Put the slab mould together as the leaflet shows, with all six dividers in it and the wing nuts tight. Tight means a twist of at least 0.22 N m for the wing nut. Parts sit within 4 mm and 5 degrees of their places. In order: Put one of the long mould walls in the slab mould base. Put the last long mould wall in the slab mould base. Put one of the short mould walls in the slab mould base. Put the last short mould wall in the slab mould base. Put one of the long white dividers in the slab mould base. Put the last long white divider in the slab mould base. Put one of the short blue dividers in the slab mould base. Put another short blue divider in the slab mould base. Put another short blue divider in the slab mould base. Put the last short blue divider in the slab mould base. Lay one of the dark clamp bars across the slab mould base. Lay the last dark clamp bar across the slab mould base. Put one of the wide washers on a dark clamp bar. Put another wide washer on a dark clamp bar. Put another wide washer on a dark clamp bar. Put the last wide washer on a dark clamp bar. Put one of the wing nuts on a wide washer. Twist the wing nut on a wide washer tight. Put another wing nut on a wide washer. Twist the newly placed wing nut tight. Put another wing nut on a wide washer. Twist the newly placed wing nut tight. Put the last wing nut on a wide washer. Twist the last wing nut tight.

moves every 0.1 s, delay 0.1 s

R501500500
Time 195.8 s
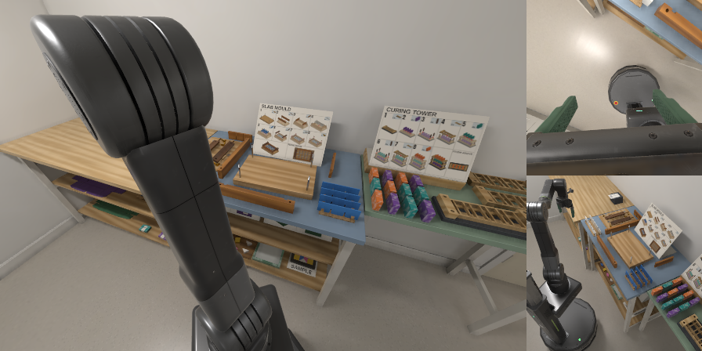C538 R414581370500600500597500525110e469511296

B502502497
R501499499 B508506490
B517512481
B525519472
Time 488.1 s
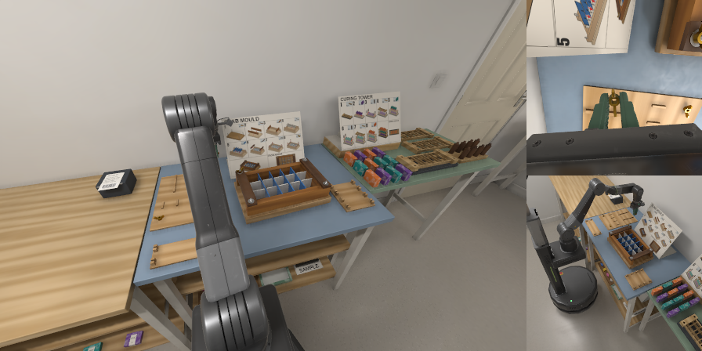C538 R443625445500600500546500411015e457542356

R544499501500493499500
R544500501500492499500
R544499502500492500500
R545499501500493500500
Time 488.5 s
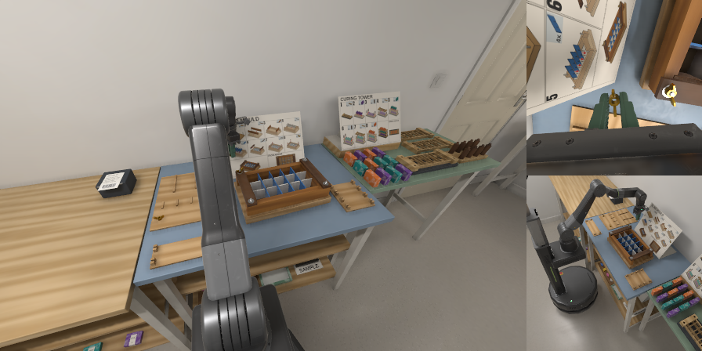C538 R463626446500600500556500417015e466540357

R545499501500493500500
R544499501500493499500
R544499501500493499500
R544499501500492500500
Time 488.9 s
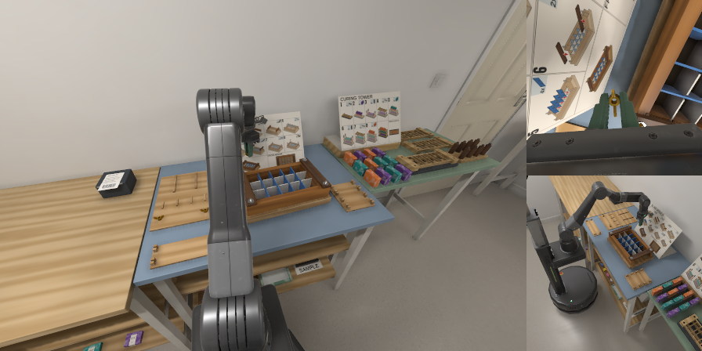C538 R483626447500600500565500424015e474540358

R544499501500492500500
R544499501501493500500
R544499501501493499500
R544499501500493499500
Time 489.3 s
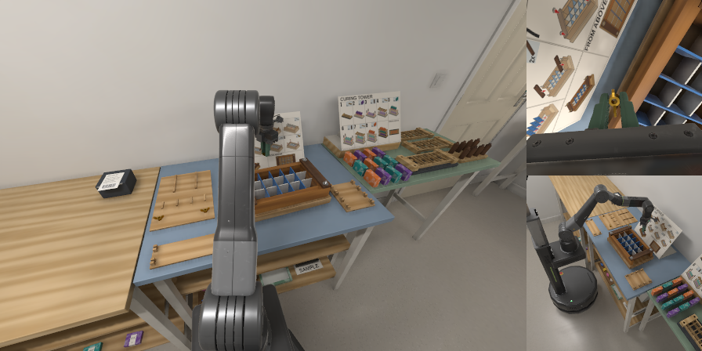C538 R503625447499600500574501432015e484542360

R543499501500493500500
R543499501500492500500
R544500500500492499500
R544501500500493499500
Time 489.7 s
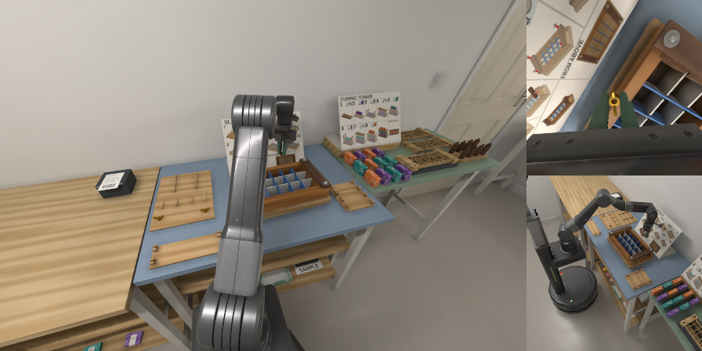C538 R522625448500600500581501442015e493545363

R543501501500493500500
R541502501500493500500
R537504501500494500500
R525505500500496499500
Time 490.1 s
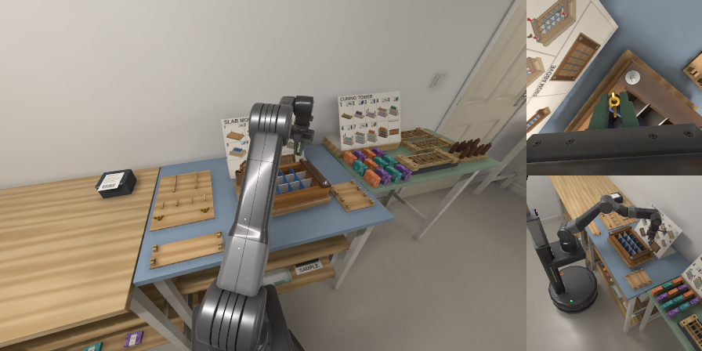C538 R542626449500600500587500451015e503552366

R513506499501497499500
R504503499
hold
hold
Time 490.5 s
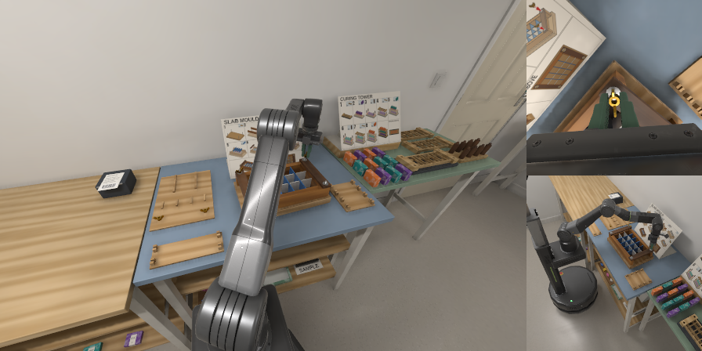C538 R549629449500600500589500455015e507555367

hold
hold
hold
R498498499
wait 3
R499500498
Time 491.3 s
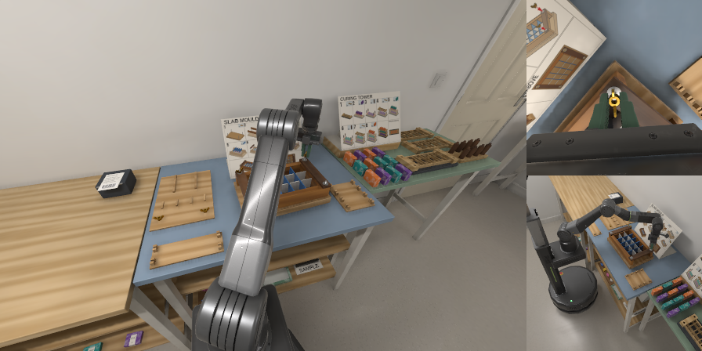C538 R549629449500600500589500455015e507555367

R499501498
R499502499
R499504499
R499505498
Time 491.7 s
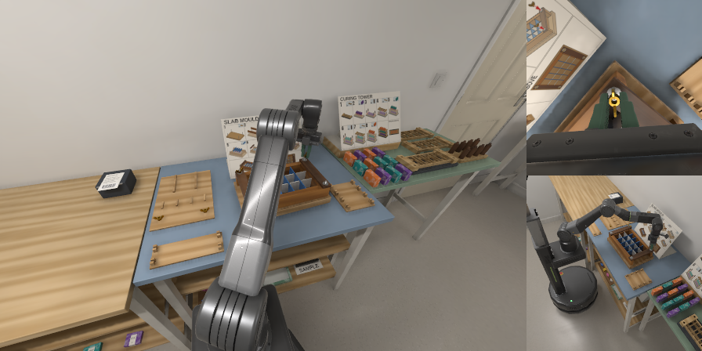C538 R549630449500600500589500455015e507555367

R499504498
R499504499
R499503499
hold
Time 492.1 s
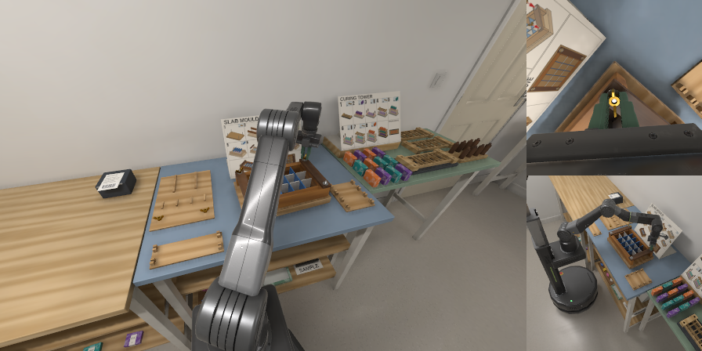C538 R549632449500600501589500455015e507556368

hold
R499499499
hold
hold
hold
R499499499500500500535
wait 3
